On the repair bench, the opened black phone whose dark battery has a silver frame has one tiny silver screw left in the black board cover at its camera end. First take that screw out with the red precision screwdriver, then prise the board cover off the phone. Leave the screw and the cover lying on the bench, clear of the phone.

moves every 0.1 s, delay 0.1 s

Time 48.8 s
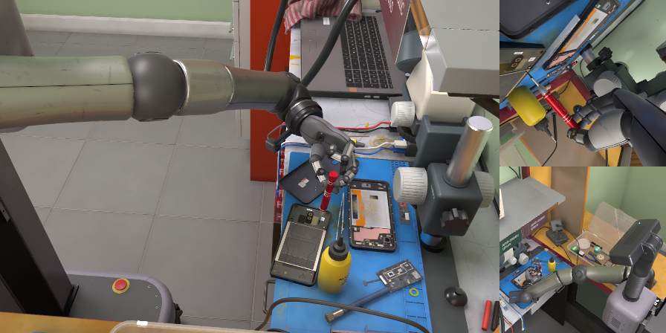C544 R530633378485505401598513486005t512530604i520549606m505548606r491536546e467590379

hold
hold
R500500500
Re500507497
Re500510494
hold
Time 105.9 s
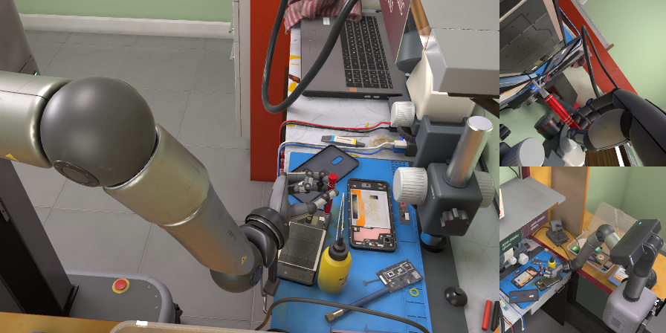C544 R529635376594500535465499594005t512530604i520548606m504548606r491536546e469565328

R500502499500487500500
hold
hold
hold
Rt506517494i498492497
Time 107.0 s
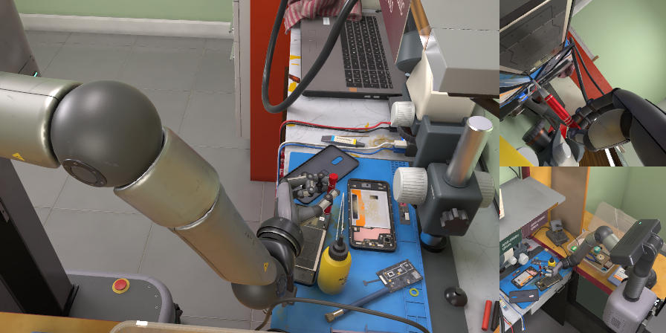C544 R530634376588500548452499588005t513530604i520548606m504548606r491536546e469566329

R499495501
R500495501500501500500
R499496502500506500500t502517493m500493496
R499497502500511500500
R498498503500517500500
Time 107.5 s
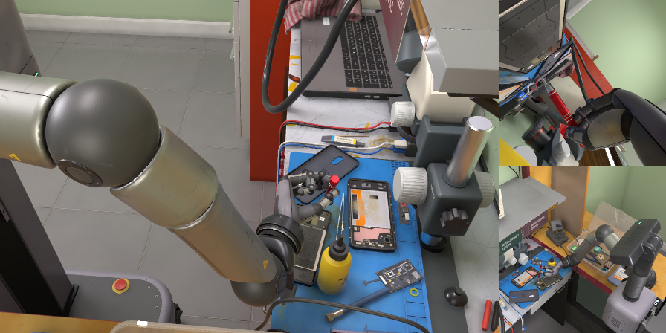C544 R530633376589500545455499589005t516530605i520549606m505546605r491536546e468564327

R498499504500521500500
R497499506500526500500t500517493i498490496m500494497
R497499506500530500500
R498500507500535501500
R498500507500539501500
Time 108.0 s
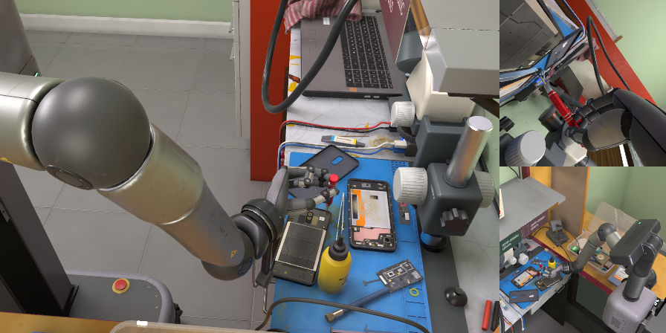C544 R530633376599500513487498599005t515530604i520549606m505546605r491536546e468563325

R499500508500543501500t500517494i499491497
R500501508499547501500
R501501507499550501500e513531532
R502501507499552501500
R502501506499553501500
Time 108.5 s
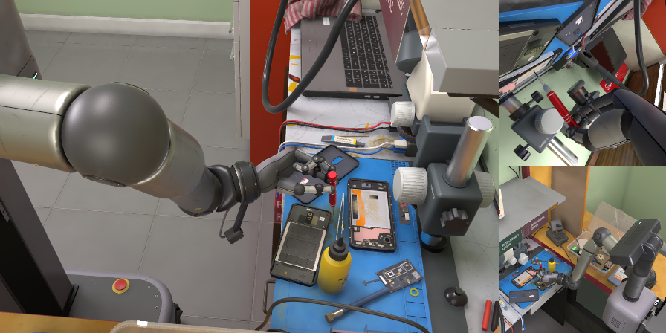C544 R530633377588500453547498588005t515530605i520549606m505547605r491536546e472573335

R503501506500552502500
R503501506500549502500t499517494
R503500505500546501500
R503500504500541501500e495532549
R503500503500537500500
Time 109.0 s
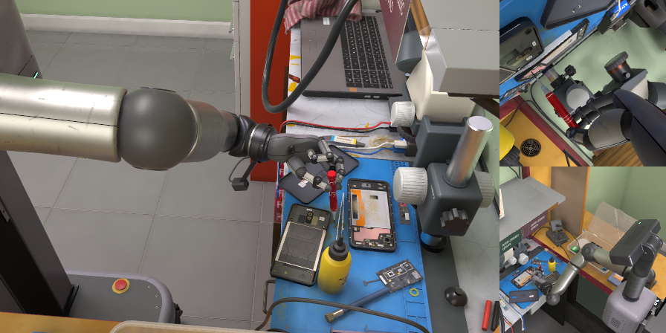C544 R530633378538501407593499538006t513530605i520549606m505547605r491536546e473586356

R502500501501532500500
R502499500500528500500
R502499500500524500500
R502499500500520500500
R501499500500513500500
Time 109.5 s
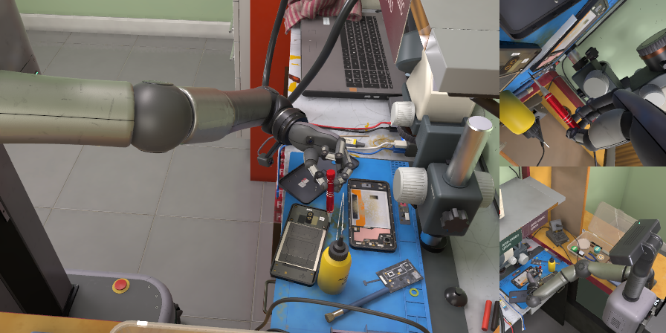C544 R530633378496501400600499496006t513530605i520549606m505547605r491536546e468595374

R500500500
hold
hold
hold
hold
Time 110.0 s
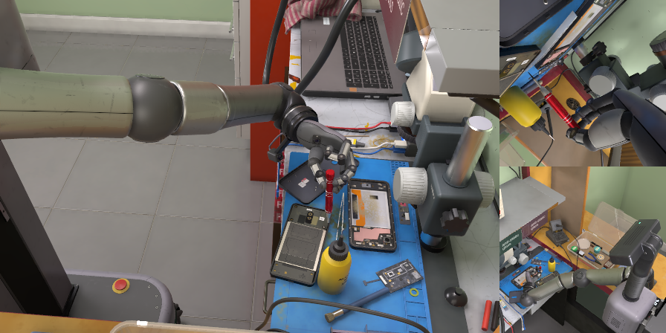C544 R530634378488501401599500488006t513530605i520549606m505547605r491536546e465597378

hold
hold
Re501497503
hold
hold
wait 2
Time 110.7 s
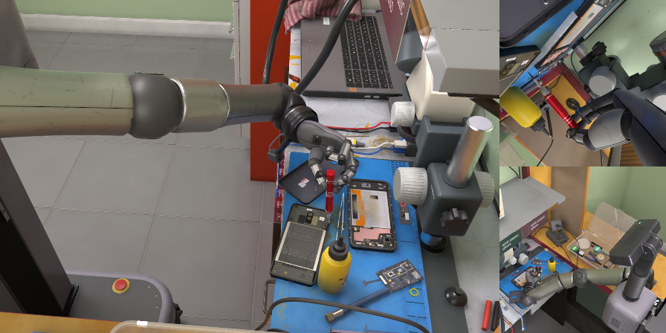C544 R530634378488501401599500488006t513530605i520549606m505547605r491536546e465596379

Rt500517493m500493497
hold
hold
R499500500502500503500
R499500500503499506500
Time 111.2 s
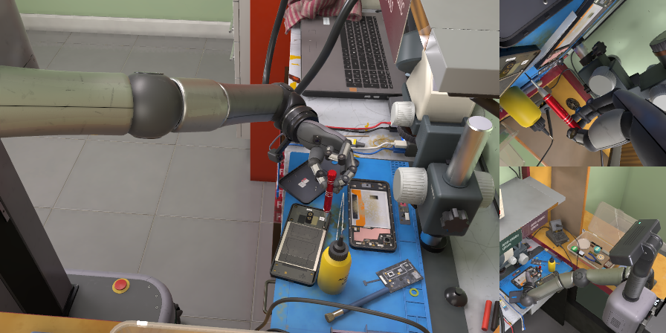C544 R530634378488501401599500488005t512530604i520548606m506548606r491536546e465596378

hold
hold
R499499500501499501500
hold
Rt502517493
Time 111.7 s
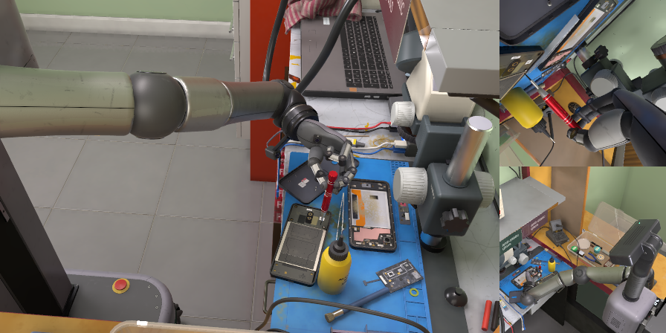C544 R530634378489503401599505489005t512530604i520548606m506548606r491536546e467594376

R499500500
R499500500499500498500
R499500500498501495500
R499499500497501494500
hold
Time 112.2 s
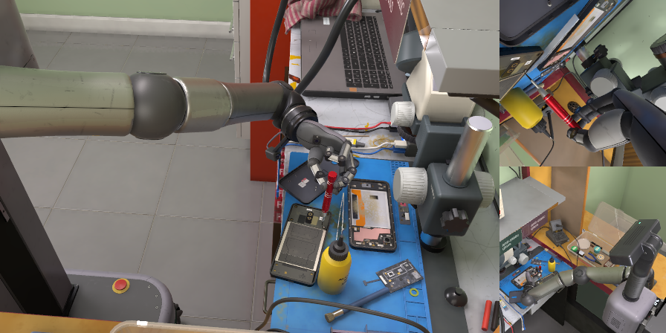C544 R530634378488502401599502488005t513530604i520548606m506548606r491536546e466596377

R500499501499500497500
hold
hold
R499499500
Rt503516494i498492497m498491496
hold
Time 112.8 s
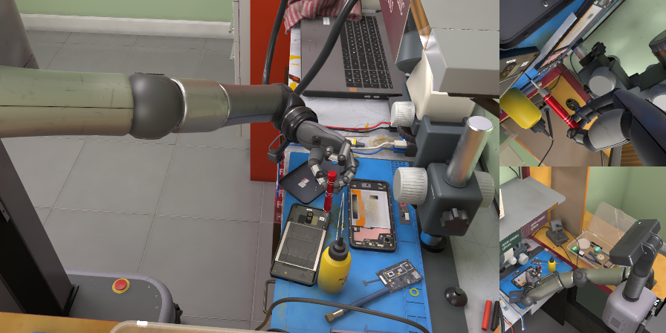C544 R530634378488502401599499488005t513530604i520548606m506548606r491536546e466596378

hold
R499499500500500502500
R499499500500500503500
R499498500500500503500
hold
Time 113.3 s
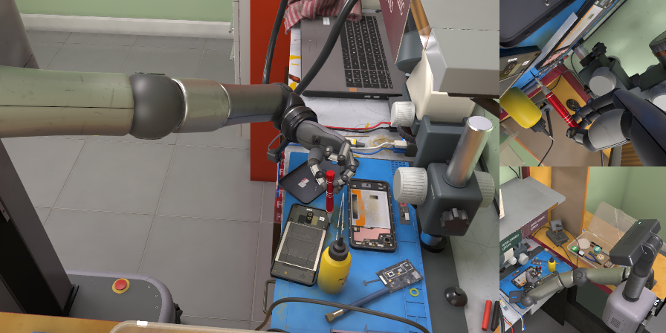C544 R530634378488502401599501488005t514530604i520549606m504547606r491536546e466596377

hold
hold
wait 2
R499500500501499504500
R499500500502499507500t501516494m500493497
R499499500502499507500
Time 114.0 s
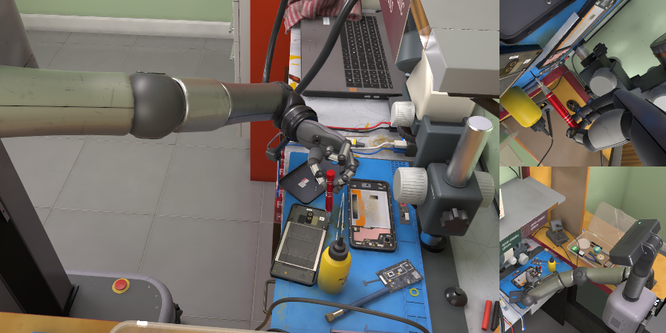C544 R530634378489502401599504489005t514530604i520549606m504547606r491536546e467595376

hold
hold
hold
hold
R500500500500500499500
hold
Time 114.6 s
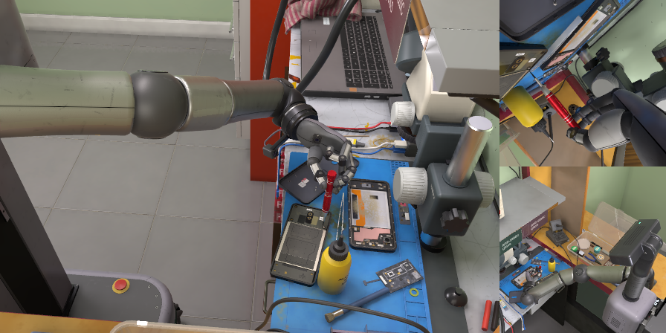C544 R530634378489503401599509490005t513530604i520549606m504548606r491536546e467594375

R500501500
R500501501500500499500
hold
R499501500
R499501500t500516494i499492497m500492496
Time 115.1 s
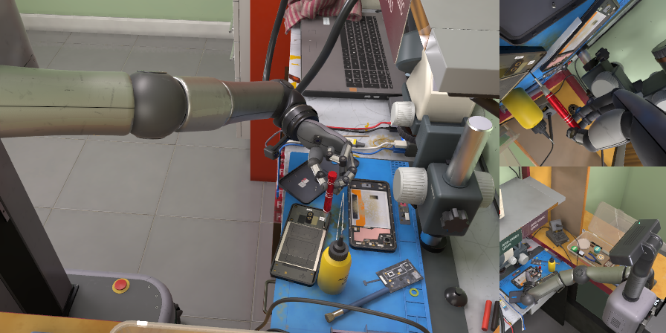C544 R530634378489503401599508490005t513530604i520549606m504548606r491536546e467594376

hold
hold
hold
R499502500
R499503500
R499503500500498500500
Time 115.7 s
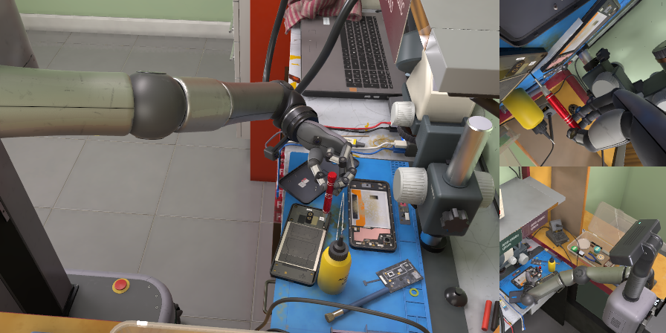C544 R530635378489503401599508490005t512530604i520549606m504548606r491536546e467595376

R499503500500495500500
R498503500500491500500
R498502500500488501500
R497502500500485501500
R496502500501484501500
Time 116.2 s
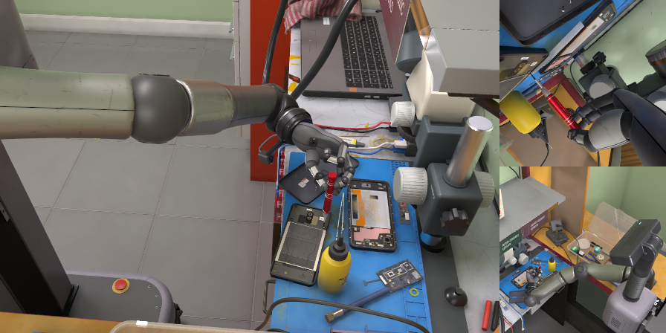C544 R530635378501502400600508502005t511530604i520549606m504548606r491536546e470592370

R496502499501483500500
R496502499501483500500
R496502499500483501500t503516494
R496502499500483501500
R496502499500483501500
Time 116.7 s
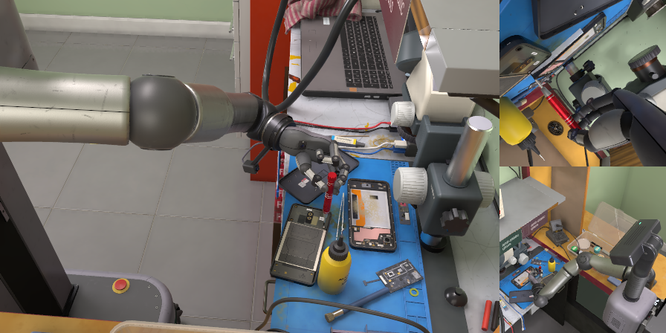C544 R530635378525502403597507525006t511530604i520549606m504548606r491536546e473585360

R496502499500483501500
R497502499500482501500
R497502499500483501500
R497502499500483501500
R497502499500483500500
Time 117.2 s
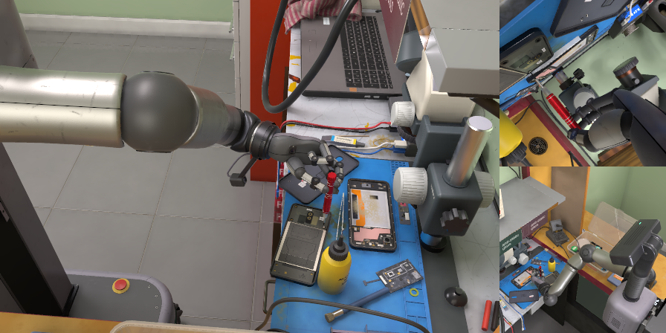C544 R530635378547502412588508547006t512530604i520549606m504548606r491536546e474580353

R497502498500482500500
R497502498500482501500t504517494
R497502498500482501500
R497502498500483501500
R497503498500483501500
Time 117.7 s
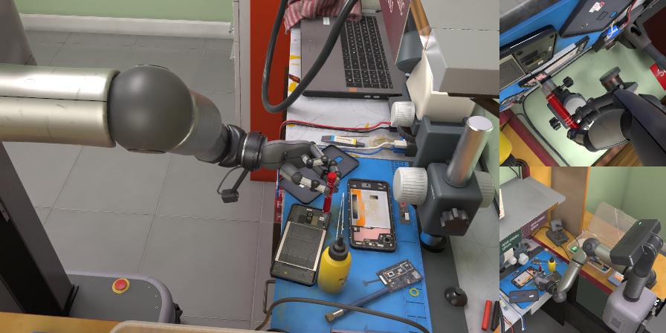C544 R529635378567502426574508567006t512530604i520549606m504548606r491536546e474574347

R497503498500483501500
R497503498500483501500
R497502498500482501500
R498502497500482501500e496491482
R498503497500482501500
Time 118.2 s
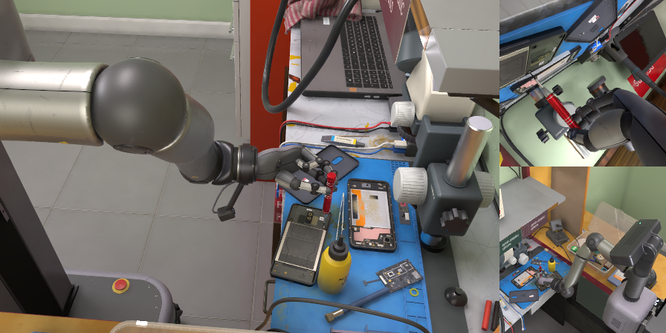C544 R529635377583502444556508582006t512530604i520549606m504548606r491536546e473569341

R498503497500483501500
R498503498500483501500
R498503497500483501500
R498503498500482501500
R498503497500482501500
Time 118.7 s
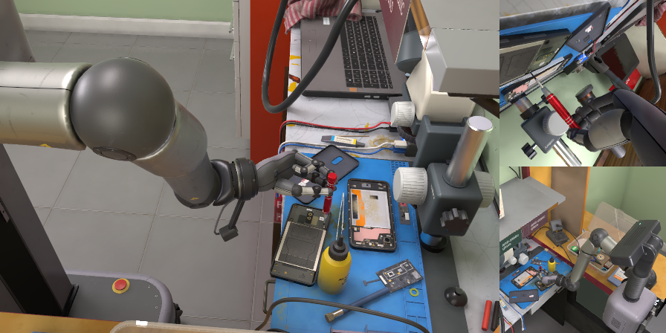C544 R529635377593502465535507593006t512530604i520549606m504548606r491536546e471565336

R499502497500483501500
R499502497500483501500
R500502497500483500500
R500503497499482500500
R499503497499482501500
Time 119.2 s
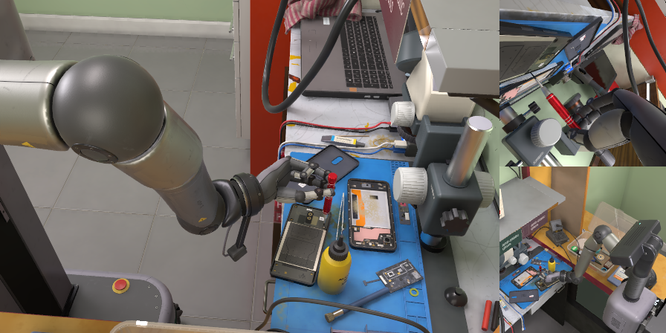C544 R529635377599501488512507599006t512530604i520549606m504548606r491536546e470562332

R499502497499482501500
R499502497500483501500t505517493i498492497
R500502497500483501500
R500503497499483501500
R500503497499482501500
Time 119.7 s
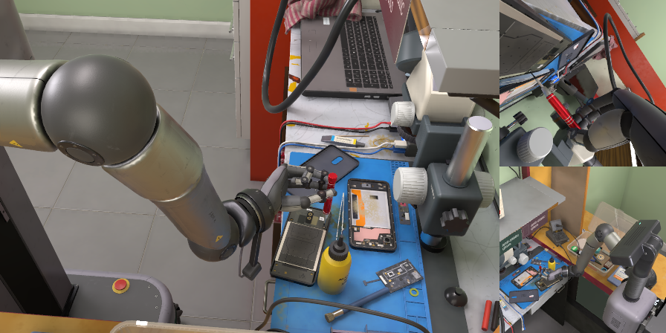C544 R529635376599501512488507599005t512530604i520549606m504548606r491536546e469561330

R500503498499482501500
R500503498499482501500
R500503498500483501500
R500503497500483501500
R500503498500483500500
